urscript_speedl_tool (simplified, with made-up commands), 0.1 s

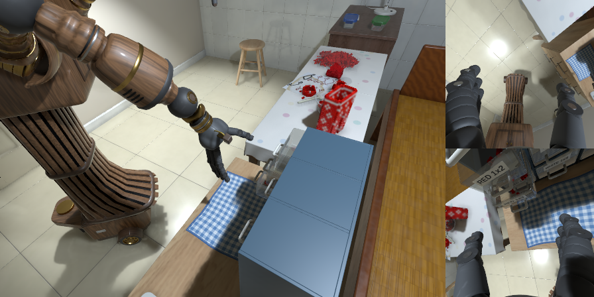R 5 506 494, 54 84 -1, -61 38 -70, 126, tips 0 -76 145, 23 74 147, 0 74 147, -23 74 147. L -57 181 985, 0 100 0, 23 0 -97, 126, tips 0 76 145, 23 -74 147, 0 -74 147, -23 -74 147. Camera 689, -5 69 72, 100 7 0

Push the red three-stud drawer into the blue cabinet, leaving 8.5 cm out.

right: speedl(in_tool([0.030, 0.063, -0.114, 0.00, 0.00, 0.00]), a=5)
right: rq_move(0)
right: set_thumb([0.000, 0.000, 0.000])
right: set_index([0.000, 0.000, 0.000])
right: set_middle([0.000, 0.000, 0.000])
right: set_ring([0.000, 0.000, 0.000])
left: speedl(in_tool([0.000, -0.001, 0.000, 0.00, 0.00, 0.00]), a=5)
left: rq_move(0)
left: set_thumb([0.000, 0.000, 0.000])
left: set_index([0.000, 0.000, 0.000])
left: set_middle([0.000, 0.000, 0.000])
left: set_ring([0.000, 0.000, 0.000])
